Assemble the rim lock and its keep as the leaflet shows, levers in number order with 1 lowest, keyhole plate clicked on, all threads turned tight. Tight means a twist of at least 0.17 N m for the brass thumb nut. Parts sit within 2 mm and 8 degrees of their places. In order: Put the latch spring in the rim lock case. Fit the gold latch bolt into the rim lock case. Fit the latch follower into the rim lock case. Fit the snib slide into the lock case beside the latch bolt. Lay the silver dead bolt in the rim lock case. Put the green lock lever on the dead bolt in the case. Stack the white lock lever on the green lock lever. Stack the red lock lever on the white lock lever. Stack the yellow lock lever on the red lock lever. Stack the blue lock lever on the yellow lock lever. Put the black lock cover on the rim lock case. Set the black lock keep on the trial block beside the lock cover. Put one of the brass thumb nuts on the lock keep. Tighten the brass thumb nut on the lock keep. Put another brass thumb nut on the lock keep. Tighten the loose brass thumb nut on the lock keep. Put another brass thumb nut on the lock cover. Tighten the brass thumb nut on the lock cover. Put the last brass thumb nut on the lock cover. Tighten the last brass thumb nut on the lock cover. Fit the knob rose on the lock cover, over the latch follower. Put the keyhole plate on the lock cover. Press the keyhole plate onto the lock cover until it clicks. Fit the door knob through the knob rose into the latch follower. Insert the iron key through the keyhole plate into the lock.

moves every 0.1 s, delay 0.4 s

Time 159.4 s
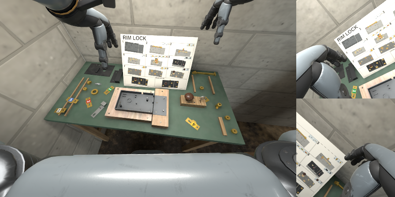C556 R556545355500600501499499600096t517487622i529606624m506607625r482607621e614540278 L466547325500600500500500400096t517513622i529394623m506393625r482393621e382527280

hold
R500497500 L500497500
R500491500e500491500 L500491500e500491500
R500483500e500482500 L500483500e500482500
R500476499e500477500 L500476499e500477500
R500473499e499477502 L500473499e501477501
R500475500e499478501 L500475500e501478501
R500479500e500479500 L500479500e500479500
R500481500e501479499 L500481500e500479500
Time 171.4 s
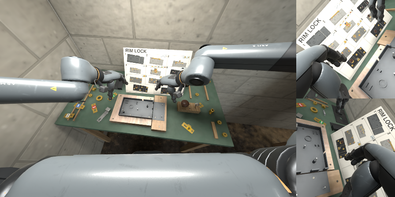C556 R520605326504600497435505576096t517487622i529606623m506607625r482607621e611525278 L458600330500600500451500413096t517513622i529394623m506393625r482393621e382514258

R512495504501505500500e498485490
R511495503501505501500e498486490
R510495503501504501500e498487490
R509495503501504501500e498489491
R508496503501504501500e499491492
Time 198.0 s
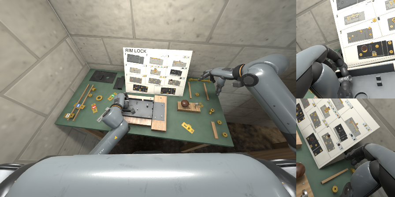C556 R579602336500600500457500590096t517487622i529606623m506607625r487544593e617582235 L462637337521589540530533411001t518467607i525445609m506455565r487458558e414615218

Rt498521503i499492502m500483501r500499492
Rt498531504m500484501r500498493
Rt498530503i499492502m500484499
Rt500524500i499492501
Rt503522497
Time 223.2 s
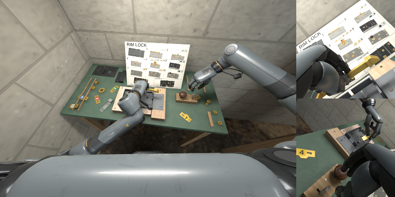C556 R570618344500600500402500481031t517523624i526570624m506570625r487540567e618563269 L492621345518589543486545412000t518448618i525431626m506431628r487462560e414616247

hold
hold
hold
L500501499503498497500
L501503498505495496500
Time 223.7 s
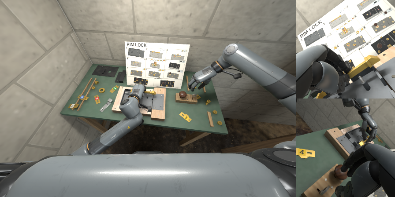C556 R570618344500600500402500481031t517523624i526570624m506570625r487540567e618563269 L489629346515589543491545411000t518448618i525431626m506431628r487462560e414617244

L501502498504496497500
L501500499
hold
hold
hold
L500500499
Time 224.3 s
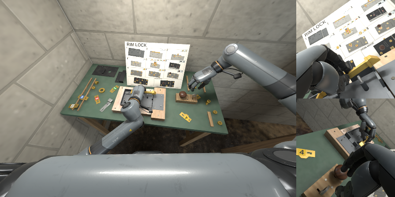C556 R570618344500600500402500481031t517523624i526570624m506570625r487540567e618563269 L489630346516586548497549413000t518448618i525431626m506431628r487462560e417618240

L499502499501499501500
L499504500
L500504500500500500500
L500504500
L499504500
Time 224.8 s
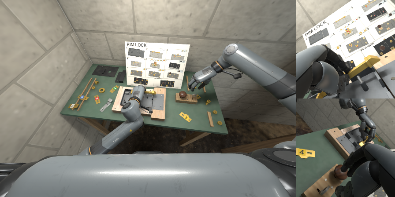C556 R570618344500600500402500481031t517523624i526570624m506570625r487540567e618563269 L489630346516586549498550413000t518448618i525431626m506431628r487462560e417618240

L497502500
L495500500
L497501500500500501500
L499503500501500504500
L501504499501500506500
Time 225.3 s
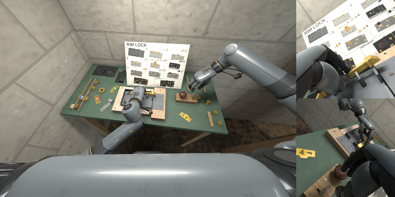C556 R570618344500600500402500481031t517523624i526570624m506570625r487540567e618563268 L489633346515586549498550413000t518448618i525431626m506431628r487462560e417618239

L502505499501500507500
L502505499501500505500
L500499500500500500500
L499496500500500499500
hold
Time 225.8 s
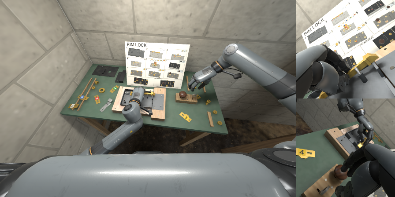C556 R570618344500600500402500481031t517523624i526570624m506570625r487540567e618563269 L488634346510586550495551414000t518448618i525431626m506431628r487462560e417618239

hold
L500499500
hold
L500499500500500501500
L500496500
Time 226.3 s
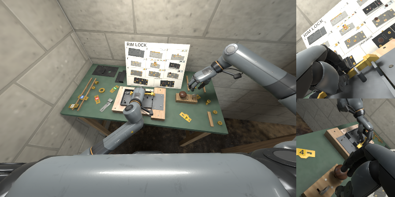C556 R570618344500600500402500481031t517523624i526570624m506570625r487540567e618563269 L488634346508586550494551414000t518447617i525431627m506431628r487462560e417618240

L501492499500500501500
L501490499
L500490500
L500493500
hold
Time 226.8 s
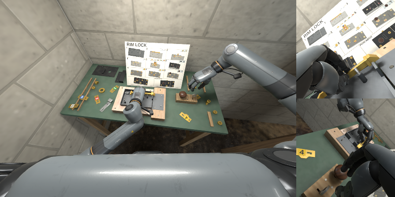C556 R570618344500600500402500481031t517523624i526570624m506570625r487540567e618563268 L488634346507586550493551414000t518447617i525431627m506431628r487462560e418618240

hold
L501499499500500496500
L503498499499500494500
L502498499499500496500
L501499499500500498500
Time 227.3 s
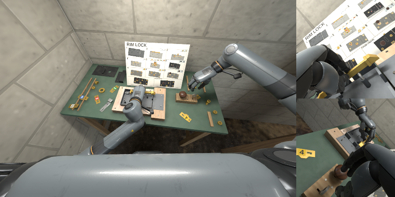C556 R570618344500600500402500481031t517523624i526570624m506570625r487540567e618563268 L488630346507586550493550414000t518447617i525431627m506431628r487462560e418619241

hold
hold
hold
L500501500
L500502500
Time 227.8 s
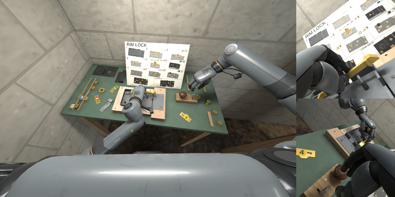C556 R570618344500600500402500481031t517523624i526570624m506570625r487540567e618563269 L489630346512586549496550413000t518447617i525431627m506431628r487462560e418619240

L499503500
L499504500
L500504499
L500504499
L498503500
L495501501
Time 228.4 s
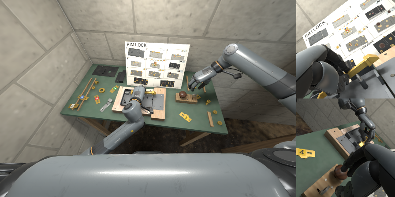C556 R570618344500600500402500481031t517523624i526570624m506570625r487540567e618563268 L489631346512586549496550414000t518447617i525431627m506431628r487462560e418619240

L496501500501500502500
L499503499501500505500
L501504499501500507500
L502505500501500507500
L502506500500500505500
